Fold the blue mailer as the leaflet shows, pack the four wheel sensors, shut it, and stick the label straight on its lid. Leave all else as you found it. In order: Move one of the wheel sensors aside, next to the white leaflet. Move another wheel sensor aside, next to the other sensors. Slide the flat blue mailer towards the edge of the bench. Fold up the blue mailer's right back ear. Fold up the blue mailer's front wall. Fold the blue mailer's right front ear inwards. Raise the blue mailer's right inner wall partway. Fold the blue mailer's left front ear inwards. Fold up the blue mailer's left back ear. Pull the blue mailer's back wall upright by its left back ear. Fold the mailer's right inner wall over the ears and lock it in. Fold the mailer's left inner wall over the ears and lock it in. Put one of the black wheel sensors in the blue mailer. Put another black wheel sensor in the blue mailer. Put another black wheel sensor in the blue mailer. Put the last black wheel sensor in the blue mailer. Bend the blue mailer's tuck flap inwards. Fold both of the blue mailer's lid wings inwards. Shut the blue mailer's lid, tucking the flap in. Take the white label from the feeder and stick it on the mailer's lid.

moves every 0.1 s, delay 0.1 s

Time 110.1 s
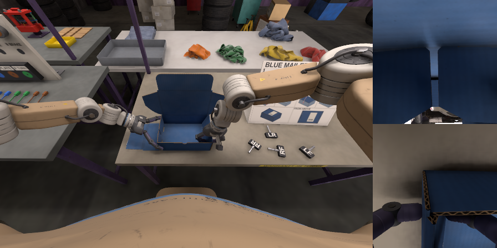C555 R524632314489599506401489498020t500481628i500518628e580538304 L472629325581558500500500600126t500584639i500417639e386556286 E500555

R505502499502500496500t500504499
R506502499501500497500i500488496
R505502499501500498500t500504498i500487495
hold
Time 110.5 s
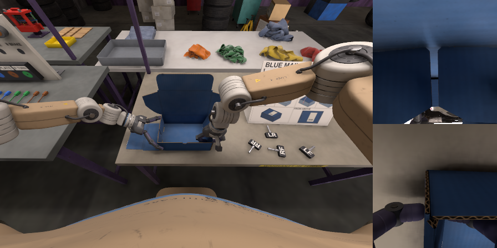C555 R525632314493599508400494498017t500483628i500517628e577537304 L473629325581558500500500600126t500584639i500417639e387556286 E500555

Rt500504498i500486494
R504501498500500499500
Rt500505498i500485494
Ri500485493
